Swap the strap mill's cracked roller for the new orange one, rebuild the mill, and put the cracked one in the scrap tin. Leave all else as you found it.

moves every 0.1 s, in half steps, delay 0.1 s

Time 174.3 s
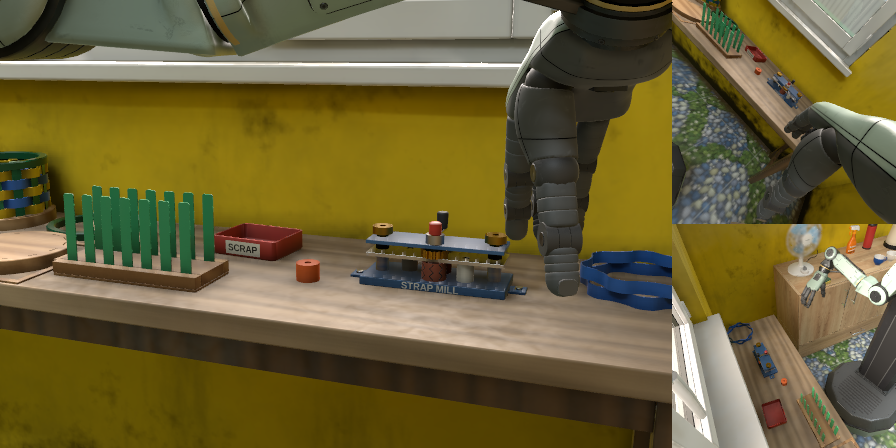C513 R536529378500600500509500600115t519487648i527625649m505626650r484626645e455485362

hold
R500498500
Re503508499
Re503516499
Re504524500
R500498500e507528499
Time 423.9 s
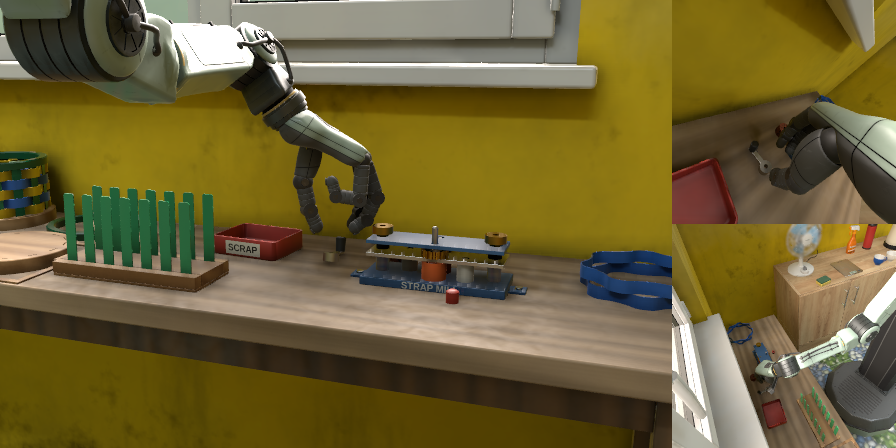C513 R499558512500600500600500503035t519529649i531583650m508583650r487548580e443489425

R498522504500532500500
R500512500500520500500
R498506499500510500500
hold
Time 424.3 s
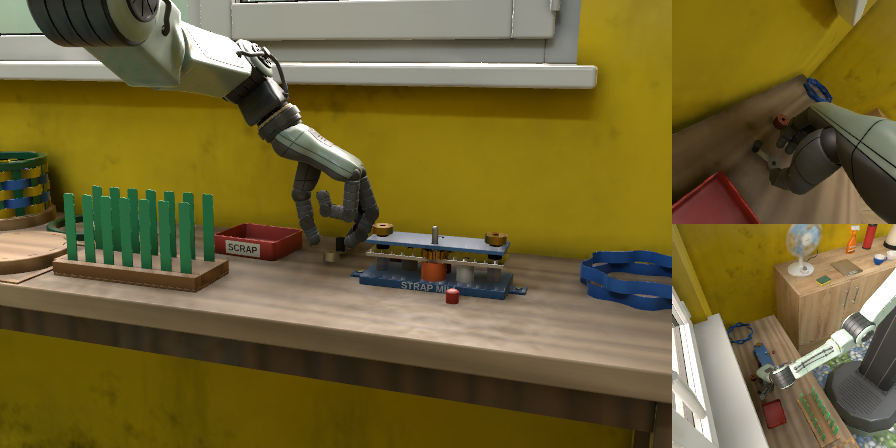C513 R499562512500600500599500485035t519529649i531583650m508583650r487548580e444483433

hold
hold
R498516499
R498530499
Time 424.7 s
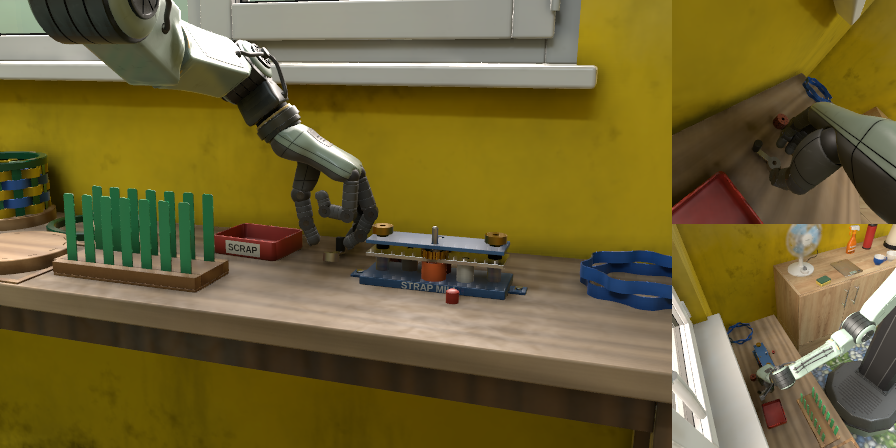C513 R499563512500600500599500485035t519529649i531583650m508583650r487548580e444482433

R498528499
R500516500
R500508500
R500502500
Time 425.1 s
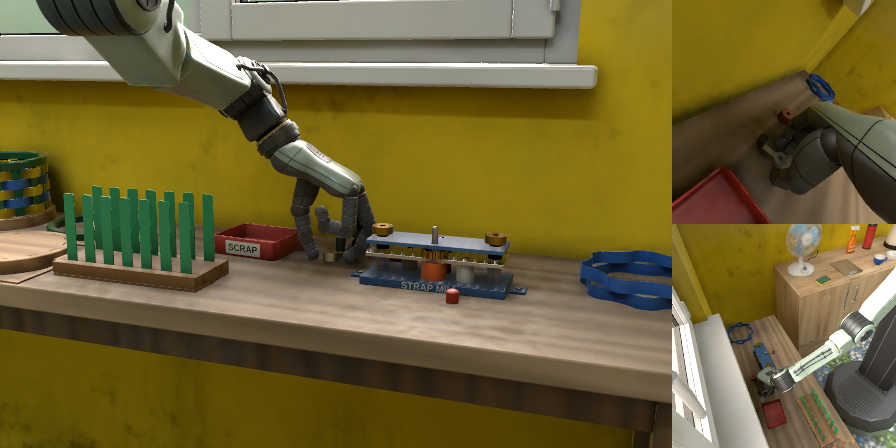C513 R498567512500600500599500485035t519529649i531583650m508583650r487548580e445480435

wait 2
Rt500503500i500497500m500496500
Rt500505500i500495500m500495500
Rm500495500
Rt500504500i500495500m500495500
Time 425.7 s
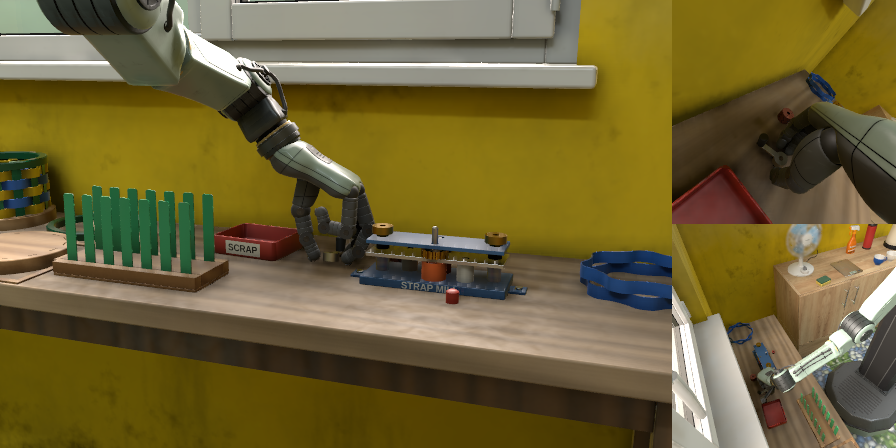C513 R498567512500600500599500486028t519533649i531579650m508579650r487548580e445480435

Rt500504500i500495500m500495500
Rt500504500i500495500m500495500
Rt500504500i500495500m500494500
Rt500500499i500499500m500494500
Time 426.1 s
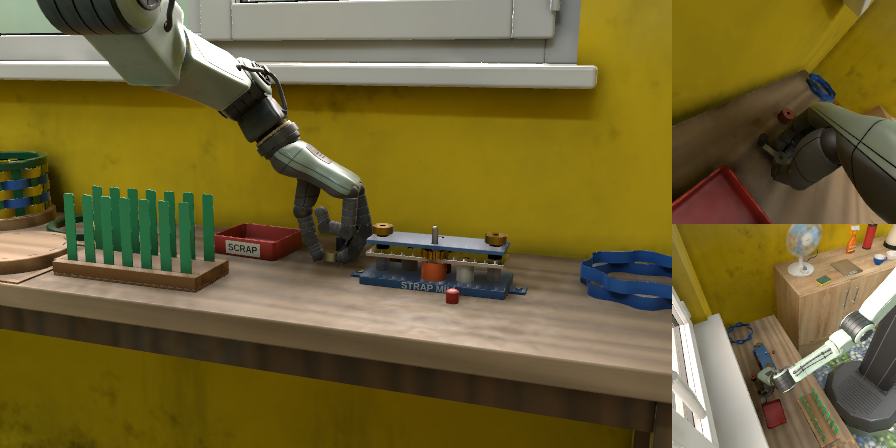C513 R498567512500600500599500486018t519536649i531574650m508573650r487548580e445480435

Rm500497500
Rt500506499i500498499m500499499
Rt501511498i499495499m499498498r500500497
Rt500507499i500497499m500499499r500500496
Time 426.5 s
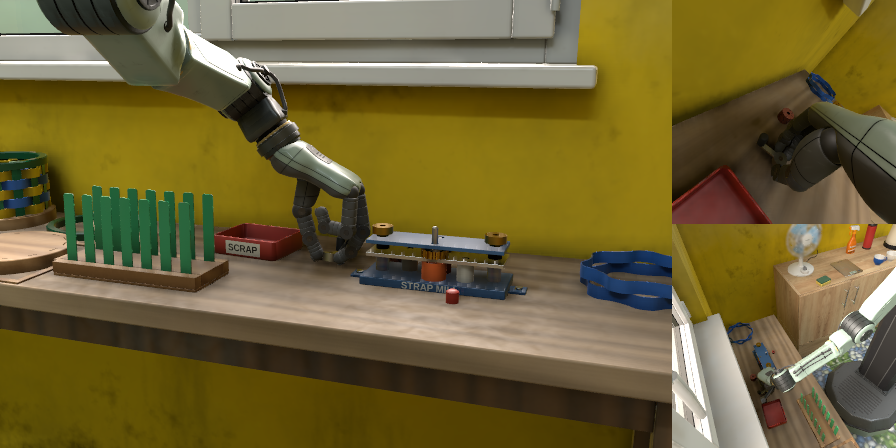C513 R498567512500600500599500486016t519537649i531573650m508571650r487548580e445480435

R500496500i499496499m500498499
R500488500t501507499m500497499r500500496
R501472498502500501500
R503452495504500500500t501508498r500500497
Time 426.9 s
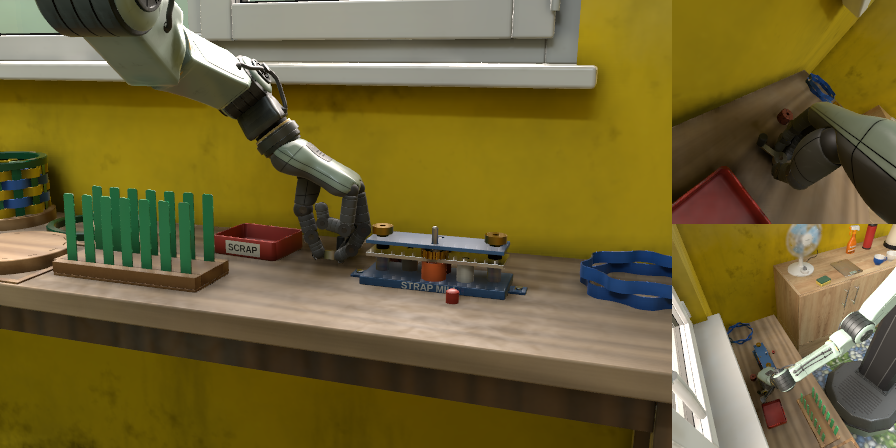C513 R499565512500600500599500486015t519538649i531573650m508571650r487548574e444482433

R511438488505500498500i499495499r500501497
R526436476505500498500t501509497i499494498m500496498r500501497
R539438464505498498500t501510497r500501497
R556450450507498499500r500501497
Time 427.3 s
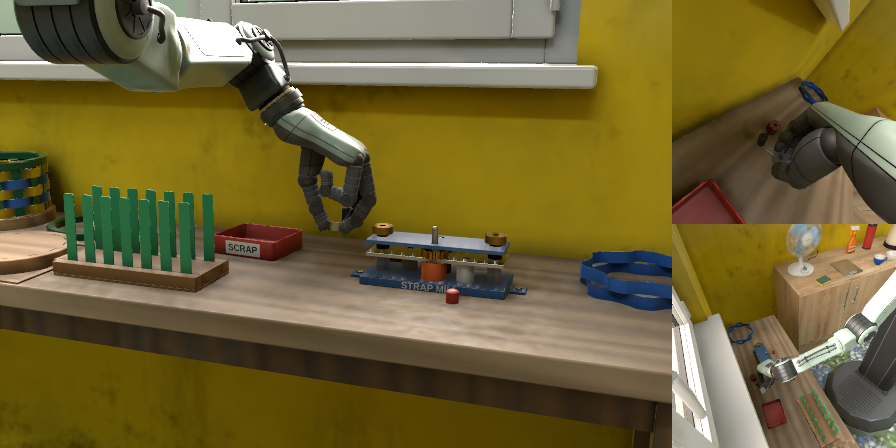C513 R503552508501600504599499486015t520538649i531573650m508570650r487549570e444490423

R571464438507498499500r500501498
R580478429508498497500r500502499
R581488428508498497500
R573496435508498497500
